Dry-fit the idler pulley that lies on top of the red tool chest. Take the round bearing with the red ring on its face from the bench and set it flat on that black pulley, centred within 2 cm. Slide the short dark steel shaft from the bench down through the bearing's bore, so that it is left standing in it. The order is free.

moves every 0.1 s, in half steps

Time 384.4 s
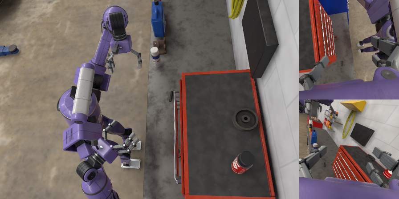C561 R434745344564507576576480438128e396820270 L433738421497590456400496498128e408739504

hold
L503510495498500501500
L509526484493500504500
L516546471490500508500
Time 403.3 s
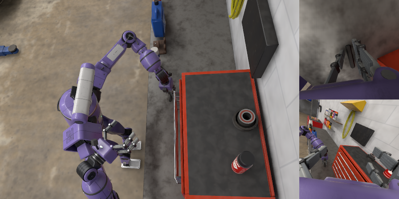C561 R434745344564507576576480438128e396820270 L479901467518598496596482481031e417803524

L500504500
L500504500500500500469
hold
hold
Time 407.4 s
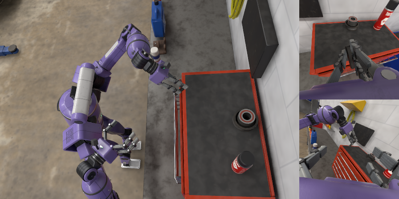C561 R434745344564507576576480438128e396820270 L503758399575558468481472406017e433757493

L599500456503500472500e532510457
L597502455503498472500
L597500453503498472500
L599506454505498472500
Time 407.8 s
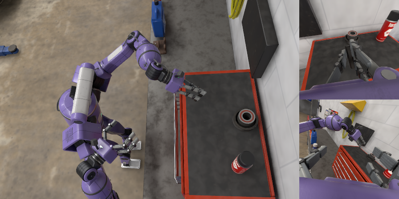C561 R434745344564507576576480438128e396820270 L524758388585543470477480405017e441760482

L597502453506496470500
L597500453504496470500
L595500453504496470500
L595502453504498470500
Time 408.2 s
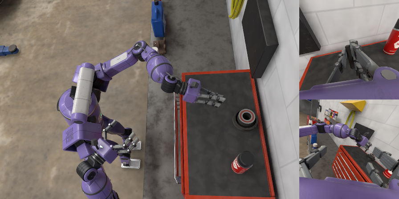C561 R434745344564507576576480438128e396820270 L546758378593525475477489403017e448765466

L597502453506498470500
L597502453505496472500
L586502457503496474500
L574502462502498476500
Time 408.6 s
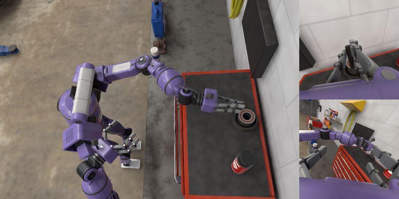C561 R435745344564507576576480438128e396820270 L566758367597508477478497403017e453771446

L557502472503498480500
L538502483502500486500
L519502493
hold
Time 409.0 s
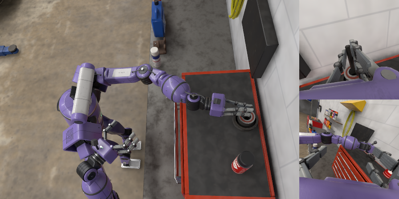C561 R434745344564507576576480438128e396820270 L574759364597500478478500403017e453775434

hold
hold
L500514500
L502530501
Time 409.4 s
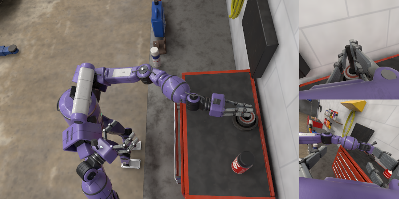C561 R434745344564507576576480438128e396820270 L573761364597500478478500403017e453776434

L502536501
L502534501
L500532500
L500528500
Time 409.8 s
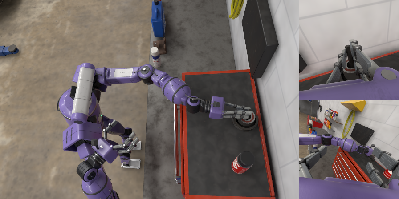C561 R434745344564507576576480438128e396820270 L574768364597500478478500403017e454780436

L499518502
hold
hold
hold
hold
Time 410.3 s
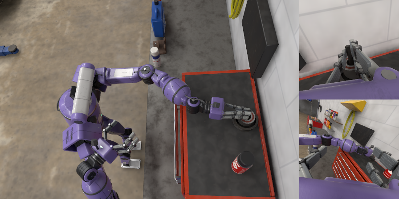C561 R434745344564507576576480438128e396820270 L574770364597500478478500403017e454782437

L501500498500498500510
L500500500500498500505
hold
hold
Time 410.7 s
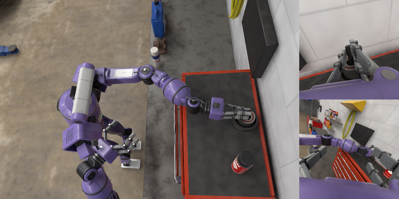C561 R434745344564507576576480438128e396820270 L574770364598500478478500402021e454782436

hold
hold
L501500498
L501496498
L500492500500500500524
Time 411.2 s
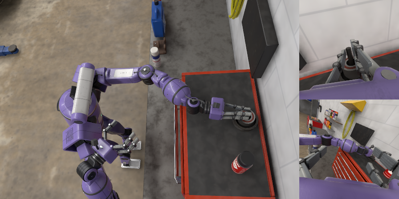C561 R434745344564507576576480438128e396820270 L574769364598500479479500402022e454781436

hold
hold
hold
hold
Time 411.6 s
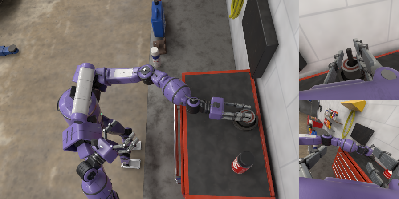C561 R434745344564507576576480438128e396820270 L574769364598500478478500402046e454781436

hold
L498498501500500500513
L482494504e500488525
L465492507500500500526
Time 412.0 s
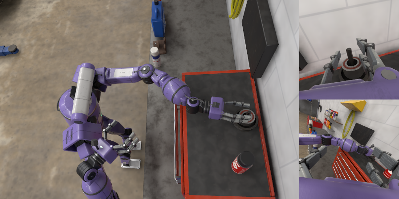C561 R434745344564507576576480438128e396820270 L572768364598500478478500402059e454780438

L447486513
L432482515500500500529
L421478518
L416476519500500500518
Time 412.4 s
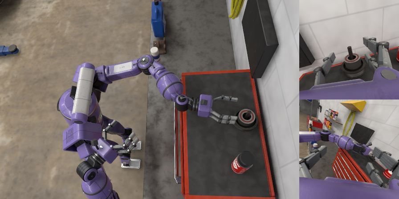C561 R434745344564507576576480438128e396820270 L558765367598500478478500402096e454776452

L423476519
L434482515500500500507
L452486510
L467490506
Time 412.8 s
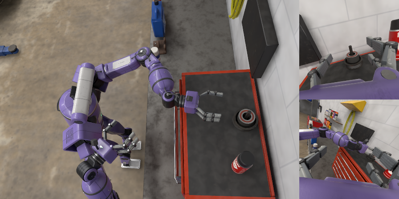C561 R434745344564507576576480438128e396821270 L543760371598499478478500402109e452773462

L484494504
hold
L500500500
hold
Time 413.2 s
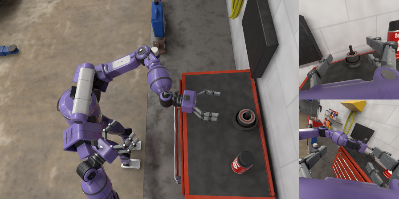C561 R434745344564507576576480438128e396820270 L541760372598499478478500402109e452772463

hold
hold
hold
hold
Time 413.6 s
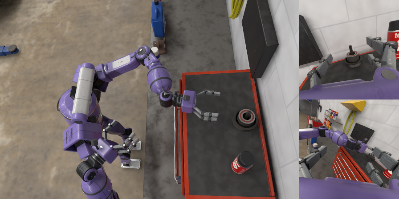C561 R434745344564507576576480438128e396820270 L541760372598499478478500402109e452772463

hold
